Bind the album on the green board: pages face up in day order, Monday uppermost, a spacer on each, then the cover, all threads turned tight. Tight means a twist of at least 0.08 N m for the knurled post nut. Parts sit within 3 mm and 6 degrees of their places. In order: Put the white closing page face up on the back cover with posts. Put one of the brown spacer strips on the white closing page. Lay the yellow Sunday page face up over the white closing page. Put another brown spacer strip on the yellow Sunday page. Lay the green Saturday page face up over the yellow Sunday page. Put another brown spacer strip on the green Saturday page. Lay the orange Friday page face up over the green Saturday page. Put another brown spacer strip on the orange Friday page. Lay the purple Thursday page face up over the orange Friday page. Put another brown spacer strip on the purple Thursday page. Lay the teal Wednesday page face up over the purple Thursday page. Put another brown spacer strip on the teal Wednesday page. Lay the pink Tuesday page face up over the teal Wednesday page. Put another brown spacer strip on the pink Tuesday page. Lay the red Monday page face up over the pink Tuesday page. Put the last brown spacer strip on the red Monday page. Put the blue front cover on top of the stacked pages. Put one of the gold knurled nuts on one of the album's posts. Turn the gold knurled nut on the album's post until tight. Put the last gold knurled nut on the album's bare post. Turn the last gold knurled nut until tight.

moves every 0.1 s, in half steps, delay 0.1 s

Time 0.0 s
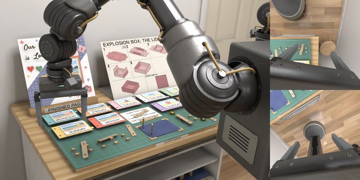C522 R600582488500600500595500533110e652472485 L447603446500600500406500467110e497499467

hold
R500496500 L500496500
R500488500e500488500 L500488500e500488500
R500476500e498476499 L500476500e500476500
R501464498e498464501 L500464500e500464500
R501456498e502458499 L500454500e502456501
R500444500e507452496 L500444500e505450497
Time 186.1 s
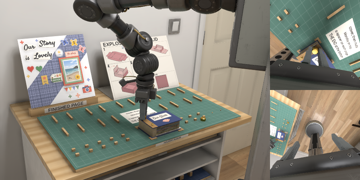C522 R647536504500600500595500470110e688425471 L508636523500600500544500590021e461526512

L500502500500618500500
L501502498500618500500
L501502498500618500500
L501502498500618500500
L501502498500618500500
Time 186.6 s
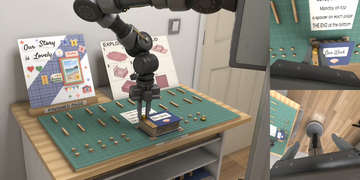C522 R647536504500600500595500470110e688425471 L508636523500600500600500509021e461526512

L501502498500618500500e502496507
L501502498500616500500
L500502500500616500500
L501502498500616500500
L501502498500618500500
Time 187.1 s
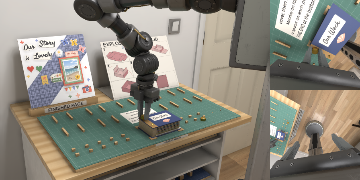C522 R647536504500600500595500470110e688425471 L508636523500600500559500419021e461525513

L500502500500618500500
L500502500500618500500
L500502500500618500500
L500502500500608500510
L500502500500572500506
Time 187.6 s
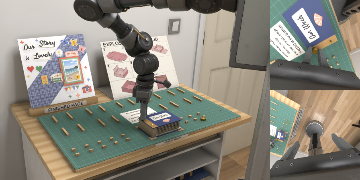C522 R647536504500600500595500470110e688425471 L508636523500600500463500407021e461526513

hold
hold
hold
hold
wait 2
L500500500500454500500
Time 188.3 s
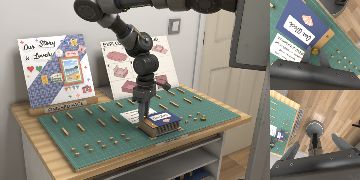C522 R647536504500600500595500470110e688425471 L509636523500600500451500413027e461526513

L500500500500408500500
L500498500500384500500
L500498500500380500500
L500500500500382500500
L500500500500380500500
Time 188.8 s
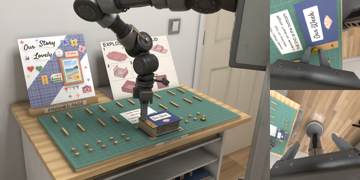C522 R647536504500600500595500470110e688425471 L508636523500600500531500405027e461526512

L500500500500380500500
L500500500500382500500
L500500500499382502500
L500500500500380500500
L501500498500380500500e501496504
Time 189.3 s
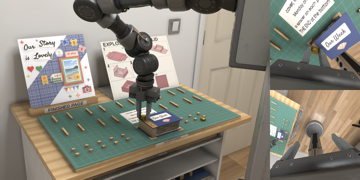C522 R647536504500600500595500470110e688425471 L508636523500600500598500479027e461526512

L501498498500380500500
L501498502500382500500
L501500498498382499500
L500500500500380500500
L500500500500380500500
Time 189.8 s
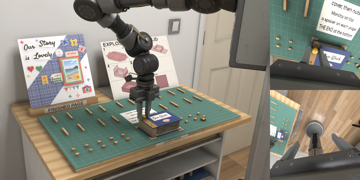C522 R647536504500600500595500470110e688425471 L508636523500600500567500574027e461526512

L500500500500382500500
L500500500500382500500
L500498500500380500500
L500500500500380500500
L501500498498380499500
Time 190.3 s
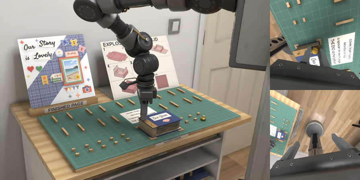C522 R647536504500600500595500470110e688425471 L508636523500600500469500595027e461526512

L500500500498382499500
L500498500500380500500
L500500500500382500500
L500500500500380500500
L500500500500388500500
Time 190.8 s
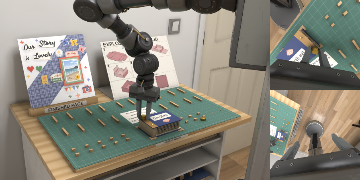C522 R647536504500600500595500470110e688425471 L508636523500600500402500521027e461526512

L500500500500428500500
hold
hold
L501498498500500500485
hold
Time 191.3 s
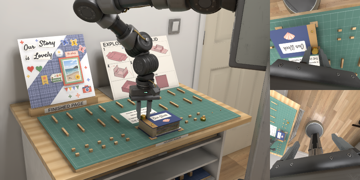C522 R647536504500600500595500470110e688425471 L508636523500600500402500479027e461526512

hold
L500500500
hold
hold
hold
hold
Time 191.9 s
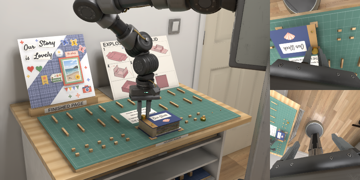C522 R647536504500600500595500470110e688425471 L508636523500600500402500479021e461526512

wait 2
L500500500500546500500e504496507
L500500500500594500500
L500500500500618500500
L500500500500620500500
L500500500500620500500
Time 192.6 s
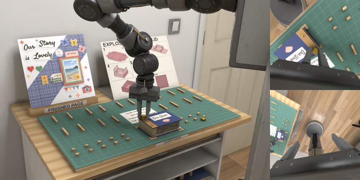C522 R647536504500600500595500470110e688425471 L508636523500600500413500549021e461526512

L500500500500620500500
L500500500500618500500
L502500501500620500500
L502500501500618500500
L502500501500620500500
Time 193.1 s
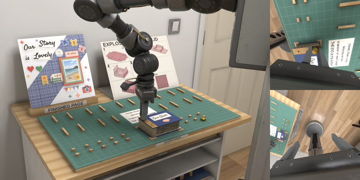C522 R647536504500600500595500470110e688425471 L508636523500600500498500600021e461526512

L500500500500620500500
L500500500500618500500
L500500500500620500500
L500500500500620500500
L501500498501618498500
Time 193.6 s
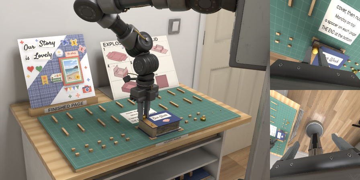C522 R647536504500600500595500470110e688425471 L508636523500600500586500552021e461526512

L501500498501618498500
L501500498500620500500
L500500500500618500500
L500500500500620500500e502496507
L500500500500618500500
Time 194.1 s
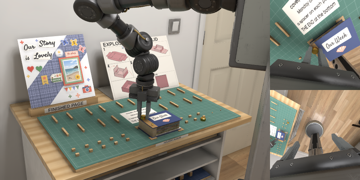C522 R647536504500600500595500470110e688425471 L508636523500600500588500452021e461526512

L500500500500620500500
L501500498500620500500
L501500498500618500500
L501500498500620500500
L500500500500618500500
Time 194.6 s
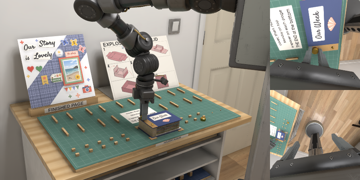C522 R647536504500600500595500470110e688425471 L508636523500600500502500400021e461526513

L500500500500610500510
L500500500500574500506
L500500500500530500500
hold
hold
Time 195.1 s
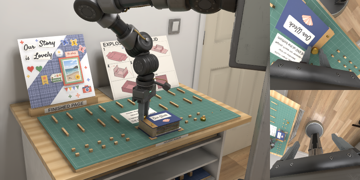C522 R647536504500600500595500470110e688426471 L508636523500600500451500413027e461526513

hold
L501500498500454500500
L501500498500406500500
L500500500500382500500
L501500502500382500500
L500500500500380500500
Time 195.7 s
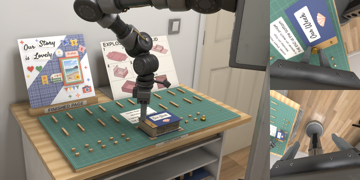C522 R647536504500600500595500470110e688425471 L508636523500600500510500401027e461526512

L501500498500380500500
L500498500500382500500
L500498500500382500500
L500500500500380500500
L500500500500380500500
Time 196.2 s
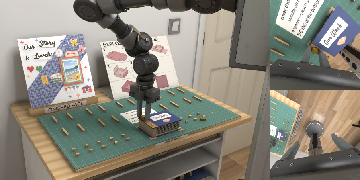C522 R647536504500600500595500470110e688425471 L508636523500600500591500459027e461526512

L500500500500382500500e505498506
L500500500500382500500
L502500501500380500500
L501500498500380500500
L501500498500382500500
